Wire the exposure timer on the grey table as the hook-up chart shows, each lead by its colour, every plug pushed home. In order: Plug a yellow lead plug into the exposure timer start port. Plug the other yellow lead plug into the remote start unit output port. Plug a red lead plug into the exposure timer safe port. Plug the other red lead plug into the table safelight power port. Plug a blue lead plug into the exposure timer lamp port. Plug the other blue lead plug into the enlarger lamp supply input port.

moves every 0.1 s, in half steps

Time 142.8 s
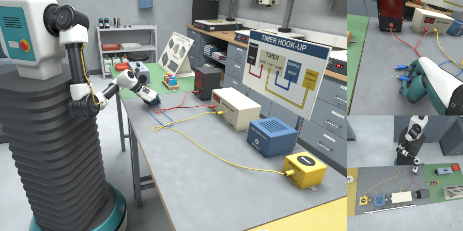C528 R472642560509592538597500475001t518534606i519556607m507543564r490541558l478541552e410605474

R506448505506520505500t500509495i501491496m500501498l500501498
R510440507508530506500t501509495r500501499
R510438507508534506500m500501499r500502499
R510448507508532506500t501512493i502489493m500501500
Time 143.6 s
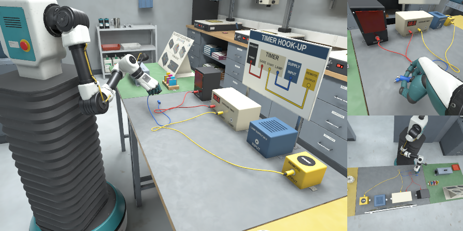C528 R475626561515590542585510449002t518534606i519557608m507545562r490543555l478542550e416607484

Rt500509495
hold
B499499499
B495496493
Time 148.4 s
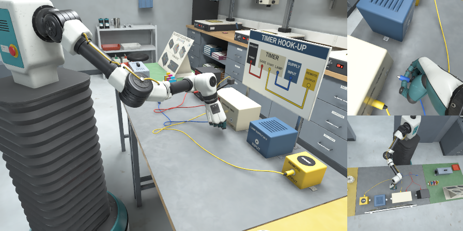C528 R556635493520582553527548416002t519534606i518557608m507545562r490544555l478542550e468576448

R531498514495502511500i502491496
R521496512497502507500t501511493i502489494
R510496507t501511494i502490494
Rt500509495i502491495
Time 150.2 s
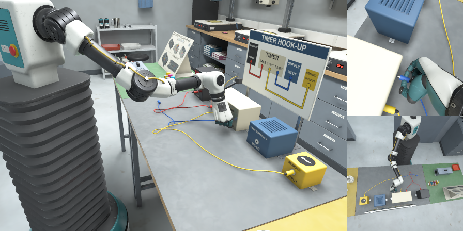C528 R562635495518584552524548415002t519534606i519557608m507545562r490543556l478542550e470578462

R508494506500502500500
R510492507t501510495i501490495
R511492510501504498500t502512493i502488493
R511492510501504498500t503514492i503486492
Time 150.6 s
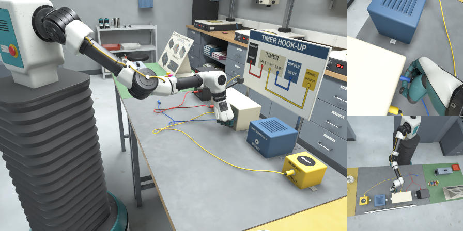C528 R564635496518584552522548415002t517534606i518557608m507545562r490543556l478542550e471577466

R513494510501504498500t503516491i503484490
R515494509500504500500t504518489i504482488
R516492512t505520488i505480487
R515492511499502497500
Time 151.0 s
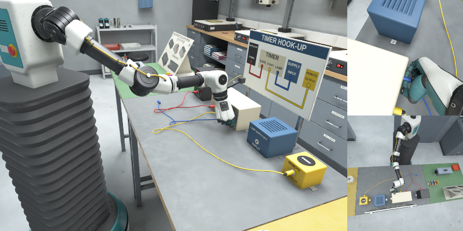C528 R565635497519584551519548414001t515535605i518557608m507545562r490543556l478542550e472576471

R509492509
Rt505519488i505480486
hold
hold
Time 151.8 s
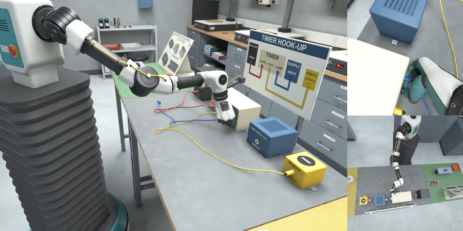C528 R565635497519584551522547415003t515534606i518559608m507545562r490543556l478542550e472577469

R492498498500496500500t500492500i499508499m500499503r500499502l500499501
R489496495500496500500t502492500i499508499m500499506r501497504l501498505
R482480487t502497500i499504500r500498506l501498504
R468466478497496501500m500500506r500499503l501498506
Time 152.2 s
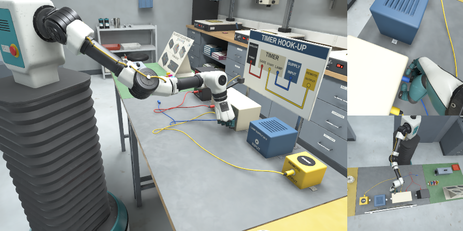C528 R564634496518584552524547415015t516526606i517567607m507544568r490540560l478540554e471577464

R454456481492490503500t501502500m500500505r500500502l500500503
R441454490486482507500t501501500m500499505r500500502l500500503
R430456509481472509500
R421462527478466510500r500500502l500500502
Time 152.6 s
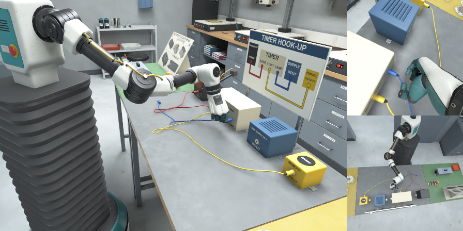C528 R555627493512587547530542414013t517527606i517567608m507543573r490540562l478540558e470574450

R415472544481462509500r500500502
R413478554484460506500r500500502l501500501
R410484560489458504500r500500502
R409488563495458502500
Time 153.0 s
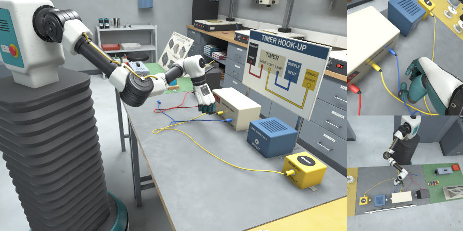C528 R536623503496593536552533421012t517528606i517567608m507543574r490540565l479540559e468576447

R411492569497458501500
R411498573503456499500
R414500575506456496500
R415502573509458495500
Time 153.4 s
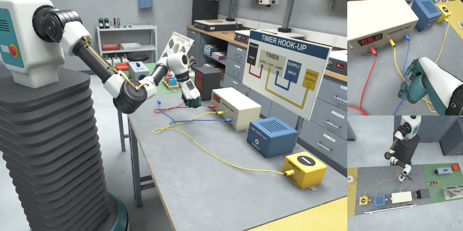C528 R518622516487593534573532440012t517528606i517567608m507543574r490540566l479540559e461585449

R418504572511460494500
R420508571514462493500
R425512571516462490500
R428514570518464489500
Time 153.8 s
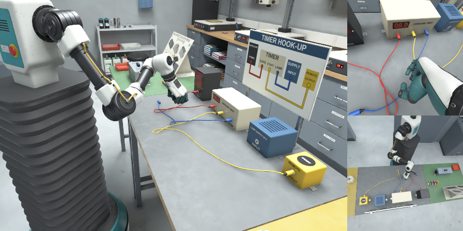C528 R503624530482591537588532465012t517528606i517567608m507543574r490540566l479540559e448597455

R431514567522464486500
R435516564523466484500
R441520561523468484500
R446522559526470483500
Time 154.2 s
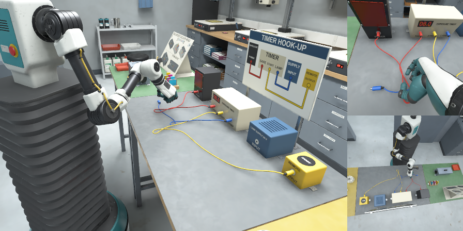C528 R490627543481587546596526491012t517528606i517567608m507543574r490540566l479540559e432606460

R453524553526474481500
R462528544527478480500
R474524532522482482500
R484518519515488487500
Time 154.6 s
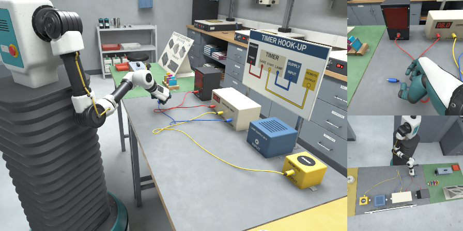C528 R482633553483581557599513511012t517528606i517567608m507543574r490540566l479540559e418609460

R493508510510494493500
hold
hold
hold
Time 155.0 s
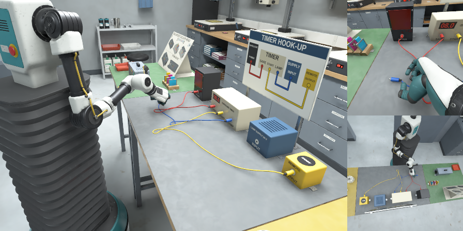C528 R482634554484579560599510514012t517528606i517567608m507543574r490540566l479540559e416609459

hold
R499498502
hold
R501500503
hold
R499498502
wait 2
R498504514490492493500
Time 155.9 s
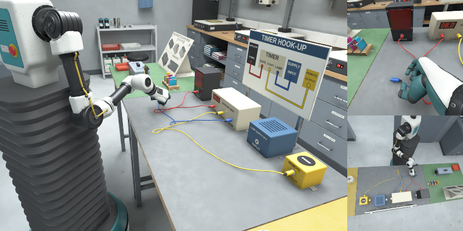C528 R482634554484579560599510514012t517528606i517567608m507543574r490540566l479540559e417609459

R496512527483484485500
R496518538478480481500
R496522538477480483500
R496526531482484487500
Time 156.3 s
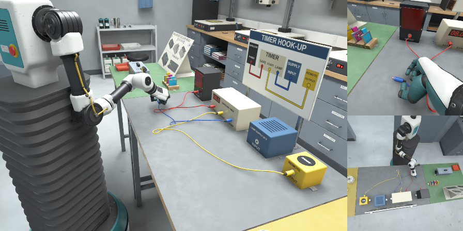C528 R482638560486587547597502525012t517528606i517567608m507543574r490540566l479540559e414611469

R497528521491490491500t500505500i501495500
R496524509497496496500
R496516503i501495500
R497508501i500495500
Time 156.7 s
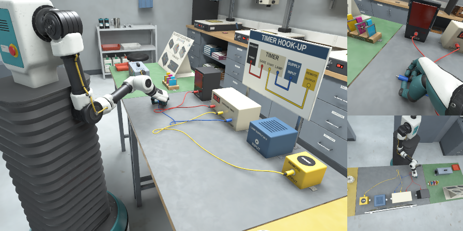C528 R481643562487590543596500529005t517532606i518562608m507543574r490540566l479540559e412611473

Rt500501500i500495500
Rt500502500i500495500
Rt501502499i501496498
R497502501t501510494i502490493m500500498r500500498l500500498
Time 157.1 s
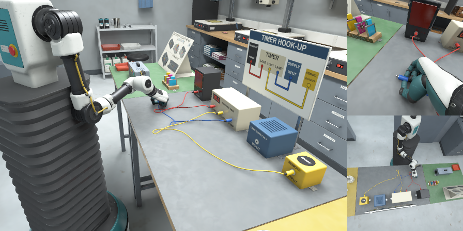C528 R481643562487589543596500529003t518533607i518558608m507543574r490540566l479540559e412611473

Rt502518489i504483488m500500497r500500497
Rt501515492i503486492m500500497l501500497
Rt501513494i502487494m500500497r500500497
Rt501509496i502490496m500500497r500500497l501500498
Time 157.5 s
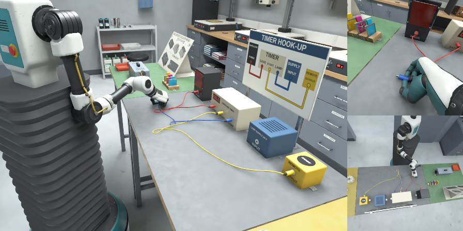C528 R481644562487589543596500529001t518535605i520557607m507543570r490540563l479540556e412611473

R500492500500502500500t501513494i501487493m500500497l500500498
R500480500500504500500t502515492i500485491m500500497r500500497l500500498
R503462504499510502500t502514492m500500497l500500498
R506448505500520504500t502510494i500490494m500500497r500501497l500501498
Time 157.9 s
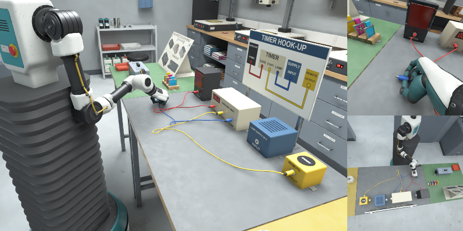C528 R482641562488590543597501526001t517535606i519557607m507543566r490540559l479540554e412611474

R508440506502528505500t502509496i501491496m500500497l500501498
R511438505502534505500m500501498l500501498
R509444504502532505500i500491495r499501499
R506458505500524504500t502510494i502490494m500501499l500501499
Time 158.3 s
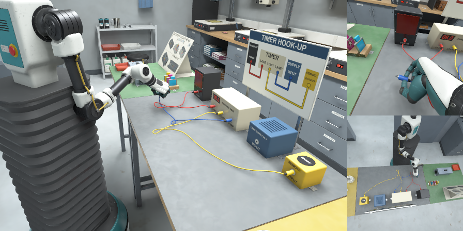C528 R484629563494589546600504505002t518534606i518557608m507544563r490541557l478541552e412610481

R503474504500514504500t502510495i502491495m500501499r500501499
R502486501499506502500t502509495r500501499
Rt501509495
Rr500501499
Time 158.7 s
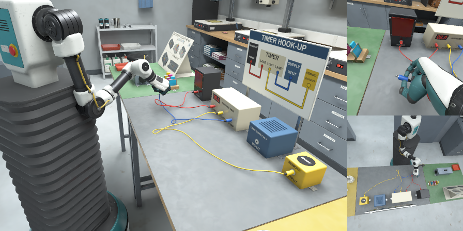C528 R485626563495588546600506499002t518534606i519557608m507545562r490542556l478542551e412610484

hold
hold
B499497497
B497490492
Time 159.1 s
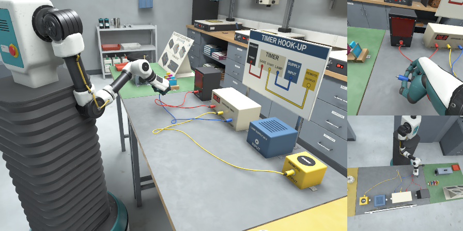C528 R485626563495589546600506499002t518534606i519557608m507545562r490543556l478542551e412610484

B494483485
B491476479
B488469474
B486464469
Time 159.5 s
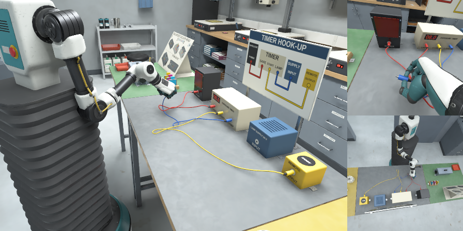C528 R495626549498589546600506493002t518534606i519557608m507545562r490543556l478542551e418610473

B484460466
B483458463
B483457462
B484457463
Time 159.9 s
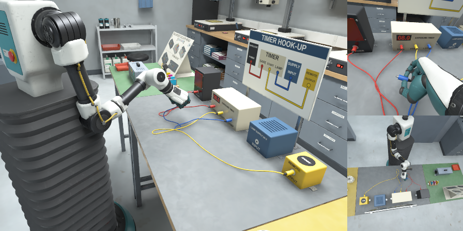C528 R511627519502589546598506483002t518534606i519557608m507545562r490543556l478542551e427610453

B484459465
R497496503 B485462467
B487466470
B490472476
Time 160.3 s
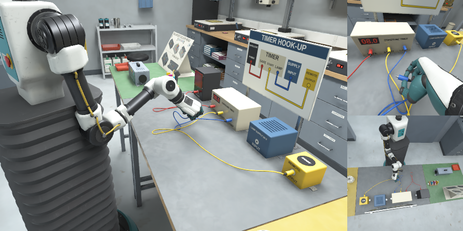C528 R524626492507588546596506474002t518534606i519557608m507545562r490543556l478542551e433610434

B492478481
B494485487
hold
hold
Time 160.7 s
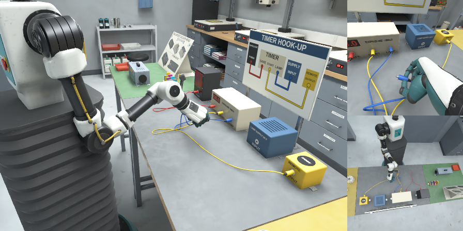C528 R528626479509588546595506470002t518534606i519557608m507545562r490543556l478542551e434610426

hold
hold
hold
hold
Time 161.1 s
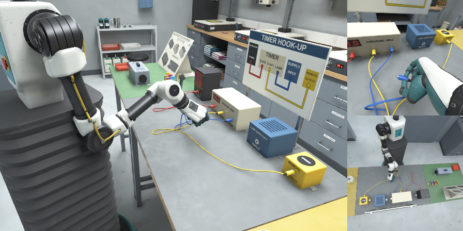C528 R527626481509589546595506470002t518534606i519557608m507545562r490543556l478542551e435610426

hold
hold
hold
R510494483499510504500
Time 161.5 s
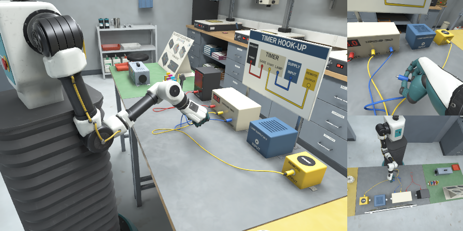C528 R528626480509589546595506470002t518534606i519557608m507545562r490543556l478542551e435610426

R523490463501522510500
R536492444504532515500
R543496439504534517500
R547500436506536517500
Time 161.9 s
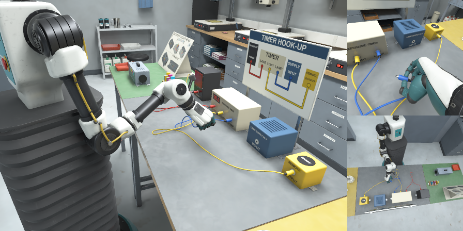C528 R534626471509588546587515453002t518534606i519557608m507545562r490543556l478542551e444609420

R547500438506538517500t502510494i501490495
R549504440508538517500t502509495i501491496
R550506444508536517500
R554508445510536516500
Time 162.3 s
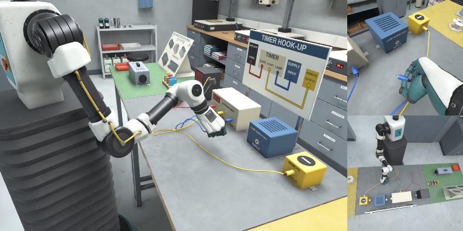C528 R544627459511587548570527434002t519534606i518557608m507545562r490543556l478542551e456605411

R556510449510538514500i502491495
R559512456510538512500
R562516462512536512500
R564520475514536512500t501510495i502490494
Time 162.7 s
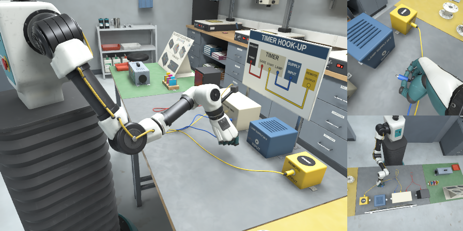C528 R556630450516584551549539422002t519534606i519557608m507545562r490543556l478542551e467599407

R563522485513534510500t501512494i502487492
R549518495509528505500t501514492i502485490
R532512501508520503500t501516491i502484489
R514504502t502518489i502482487
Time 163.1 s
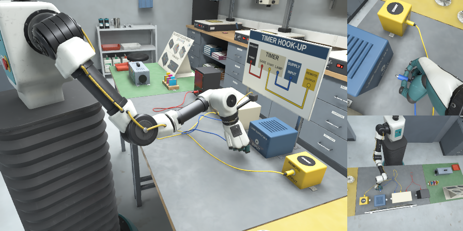C528 R567635448521581554531547417002t519535605i520557608m507545562r490543556l478542551e474595412

Rt502514493i502486491
Rt501510495i502490494m500501499r499501499l500501499
Rt500508496i502491495m500500499
hold
